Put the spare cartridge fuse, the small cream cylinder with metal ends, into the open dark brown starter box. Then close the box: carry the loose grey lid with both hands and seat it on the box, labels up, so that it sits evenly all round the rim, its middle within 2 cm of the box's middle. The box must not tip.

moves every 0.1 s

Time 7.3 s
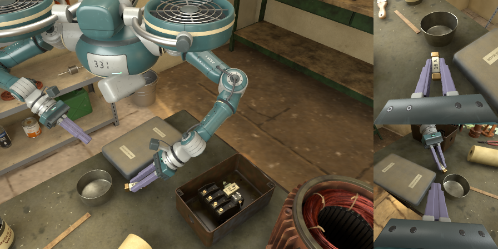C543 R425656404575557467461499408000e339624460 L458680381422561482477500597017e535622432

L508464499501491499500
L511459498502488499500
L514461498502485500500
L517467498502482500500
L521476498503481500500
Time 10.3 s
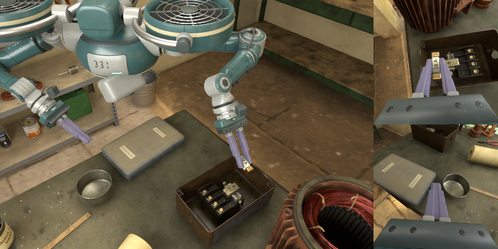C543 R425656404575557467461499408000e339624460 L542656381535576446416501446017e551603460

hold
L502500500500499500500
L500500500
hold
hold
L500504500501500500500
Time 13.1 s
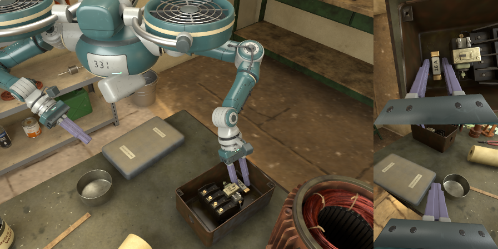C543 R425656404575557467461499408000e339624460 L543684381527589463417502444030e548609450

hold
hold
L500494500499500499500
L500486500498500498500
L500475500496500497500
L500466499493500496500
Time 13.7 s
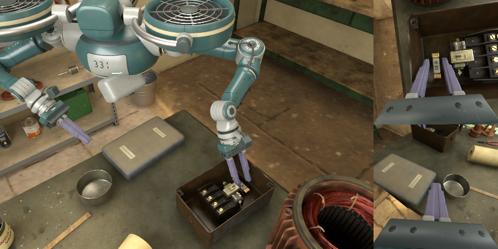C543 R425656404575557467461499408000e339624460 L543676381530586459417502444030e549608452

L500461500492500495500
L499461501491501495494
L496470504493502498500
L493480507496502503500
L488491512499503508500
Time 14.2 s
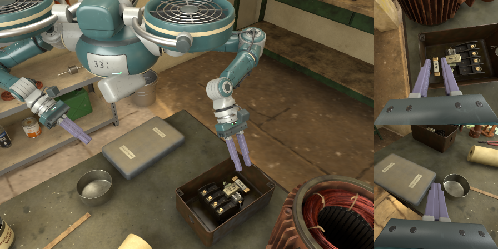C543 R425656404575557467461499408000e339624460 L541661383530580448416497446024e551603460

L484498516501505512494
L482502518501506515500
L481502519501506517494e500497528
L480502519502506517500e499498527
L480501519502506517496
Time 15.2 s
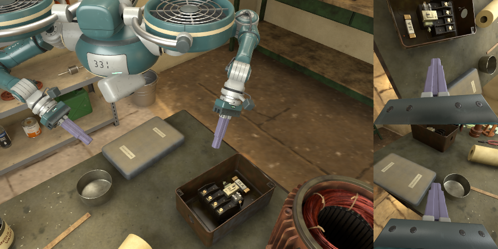C543 R426656404575557467461499408000e339624460 L522661403473584452421452461000e549599485

R504511502 L479501523502506516500
R506514503 L477503527501506515500
R507516503 L476504531501506514500
R506518502 L474506537501505513500e487507528
R506518502 L473508541502505512500e485508529
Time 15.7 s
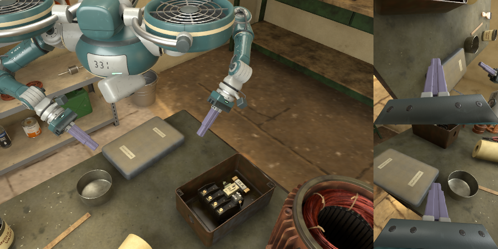C543 R429665405575557468461499408000e341628460 L509664420446573458434432467000e544601496

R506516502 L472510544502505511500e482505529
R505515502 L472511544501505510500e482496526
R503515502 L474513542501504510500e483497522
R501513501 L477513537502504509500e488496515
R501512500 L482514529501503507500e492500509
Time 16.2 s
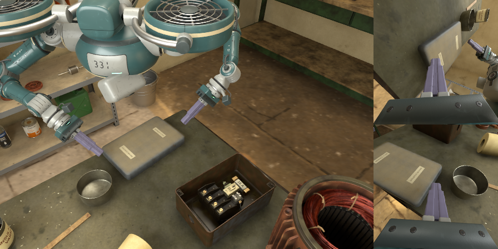C543 R431673406575557467461499408000e343632460 L496670442431563464445422470000e535601509

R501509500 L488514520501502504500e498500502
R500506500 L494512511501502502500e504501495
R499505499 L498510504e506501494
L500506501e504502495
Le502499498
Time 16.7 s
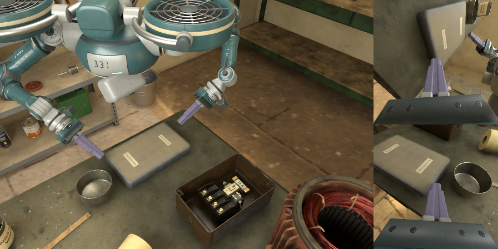C543 R431675406575557467461499408000e343634460 L493675446429561465447421471000e536602508

hold
hold
R501499498 L502500497499500499500
R502500497501501499500 L504500494497500498500e503497497
R504500493 L507499488495499497500e505496494
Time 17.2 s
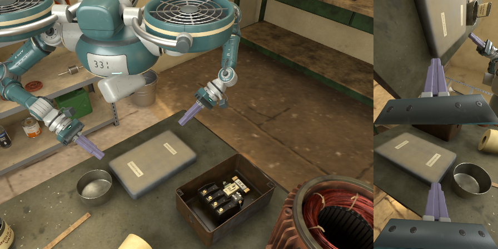C543 R431675405575557467460500408000e344634460 L494675444430561464445421472000e537601508

R505500491501502499500 L509499485493499496500e506497492
R506499488501502499500 L511500480491500494500e506501492
R507499487501503499500 L512500478490500493500e506500493
R507500487501503499500 L511499478490499494500e505501494
R506499489501502499500 L510499482492499495500e503504496
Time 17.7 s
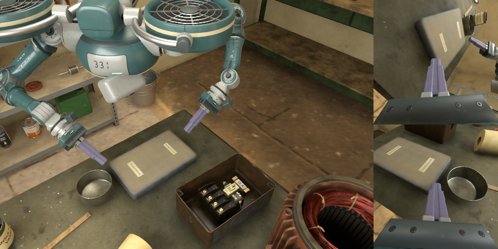C543 R435675398575556465456502410000e347637456 L500674434436561453438423485000e540601504

R504500492 L507500487494499496500e501504499
R502500495500501500500 L505500491496499497500
R501500498
hold
L500500500
hold
L501500500499500500500
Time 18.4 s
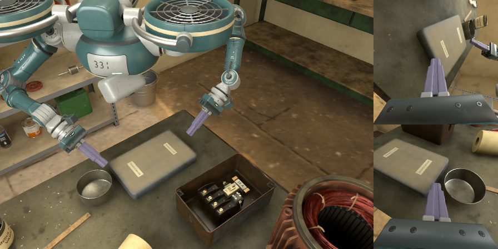C543 R436675397575556465456503410000e349638454 L502674430439561450435425488000e540602503

R500502500501502499500 L502500499498500499500
R499504500501505499500 L503501498498500498500
R499507500501507500500 L506502497496500496500
R499510499501508500500 L509502495494500494500
R499513499501507500500 L512503493492500493500e498502503
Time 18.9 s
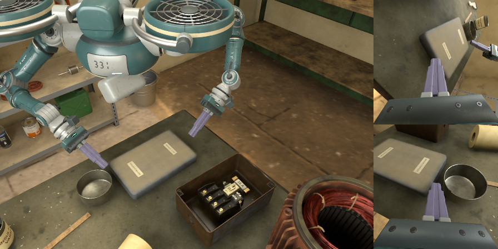C543 R435678396572556459448504415000e350640457 L504675429442561446431428493000e539603505

R499515500501506500500 L514504492492499492500e499501501
R501513501501504500500 L513505493492499493500e499503501
R503511502 L510506495493500494500e498508501
R506507504 L507509496495500495500
R508504506 L504512497
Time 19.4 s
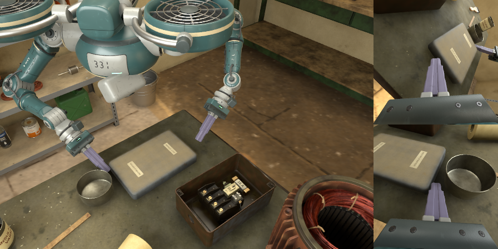C543 R436684397569557455443505418000e352644459 L510678426449559438423436501000e539606505

R510502509 L502513499499500499500
R511502510 L501512500
R511502509 L501509501
R508501507 L500505500
hold
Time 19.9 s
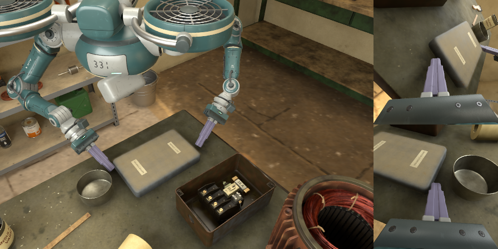C543 R439684400569557455442505419000e354647461 L510683425450559437423436502000e539611504

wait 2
L501500500
hold
R502500501 L500500500
R502500499 L499500500
R503501496500500499500 L498500499
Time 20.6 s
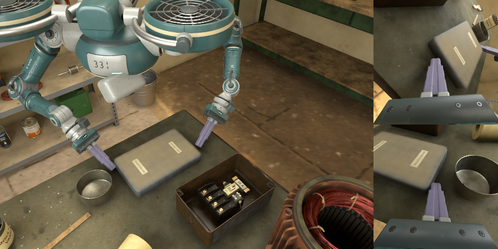C543 R440684400569557455443505418000e355647461 L510683425450559437423437502000e539611504

R505501493 L498501499
R506500491500501500500 L498501499500499500500
R507500490500502500500 L497500498
R507501491 L497500498
R507501494500501500500 L497500498
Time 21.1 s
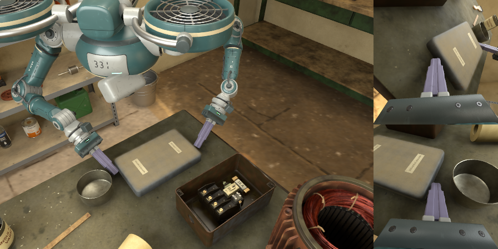C543 R443685395569556454441506419000e359649458 L508684424450559437423437501000e539611503

R505501498 L497500498
R505500501 L497500498
R505500502 L497500498501500499500
R506500503 L496500497
R506500503 L496500497500500500500
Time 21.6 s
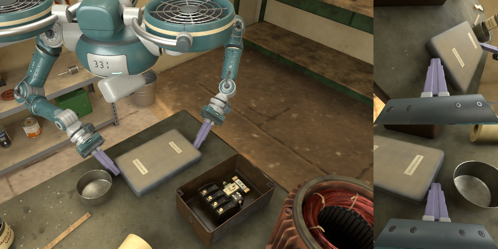C543 R444685395568557453440505420000e360650458 L507684424451560437422437500000e541610502

R506499504 L495500496
R506497503 L495497496
R506494503500499499500 L495494497
R506489503 L495490498
R506485504 L495487498
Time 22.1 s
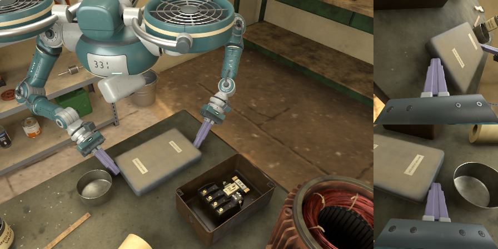C543 R444683395567557452439505421000e360650458 L507682423452561436422438499000e541608502

R506484503 L494485498
R506485503 L494486499
R506488503 L494489499
R506491503 L495493498
L495496498
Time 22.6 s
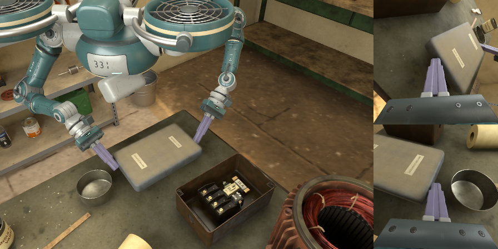C543 R444678395567557452439504421000e360649457 L507676423453561436422438499000e540603503

hold
hold
R508494501 L496495497
R511490499 L499491495
R515484496501499498500e508498487 L503485491
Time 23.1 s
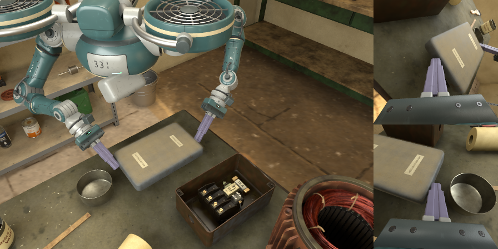C543 R446675394566557452439504421000e361649456 L509674422453561436422438499000e540602503

R518478494501500497500e511497483 L506480489e501495499
R520473492501500497500e515497480 L509474486499501502500e499497502
R523469491501500496500 L511471485e499498501
R526469488502500496500 L514471483e501502498
R528471487502500496500 L517473481e504504495
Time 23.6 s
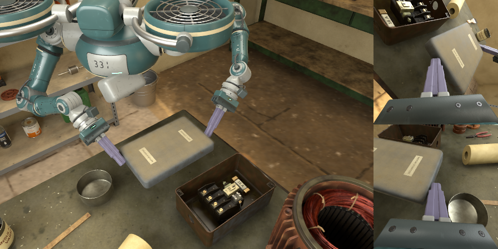C543 R454662388566557451436508423000e368647445 L517661415452560436422437499000e540600503

R531476485502500496500 L519477478499501502500
R534479482502500496500 L522481476499500502500
R538483479502501495500 L525485473
R539485479502501495500 L527487471
R540485478502501495500 L528487471499500502500
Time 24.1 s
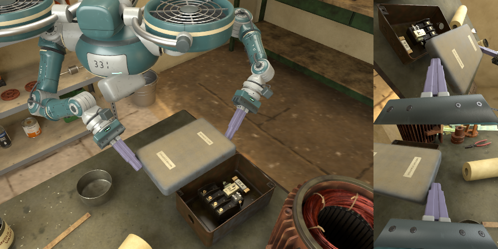C543 R467655377566556450434513426000e384643434 L530653404453560435423437498000e545601494

R539484478501501495500 L528486471
R538482478501502495500 L527484472
R538480478502502495500 L526482472498501501500
R538477479502501495500e533469487 L526480472498500501500
R537477480502501495500e530463487 L525480472
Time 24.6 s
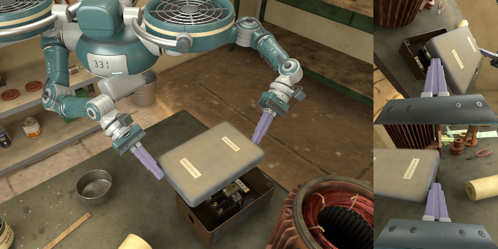C543 R485646363566554448430519431000e402632427 L549644390453558434424435497000e550602479

R534478482501501495500e528462490 L522481474499500501500
R530481485501501496500e527464496 L518483478
R523484490501500496500 L511488483
R517488495 L506492488
R512492499500499497500 L501495492499501501500
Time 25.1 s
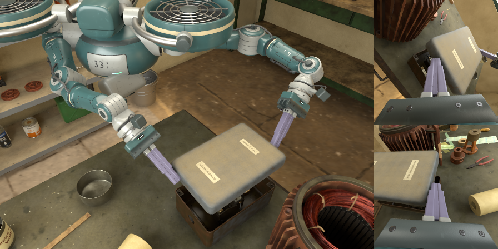C543 R495640355566553447429523433000e414616424 L558638382453558433424435497000e551603465

hold
hold
hold
R506499504 L495501498
R506505504e501509500 L495507498e500509499
R506513503e501516500 L495516498e500518499
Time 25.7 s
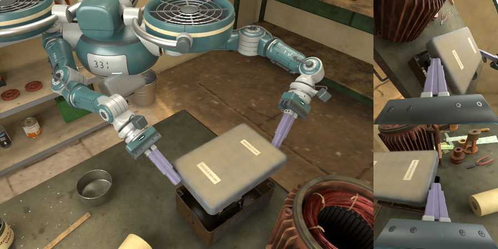C543 R495641355566553447429523434000e415617424 L558639381454558433424435497000e551604465

R506520503e502523501 L494523497e500523499
R506522503e502524501 L494525497e500522499
R507521504e501523501 L495522497e500521498
R507519504e501522501 L495521498e500522498
R506516503e501521501 L495519497e500521499
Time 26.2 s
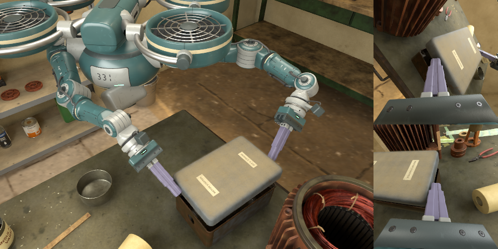C543 R495654355566553447429523434000e415629424 L558652381454558433424435496000e551616465

R506515503e501520500 L494517497e500520499
R506510503e501517500 L495512497e500520499
L495505498
hold
R507496503
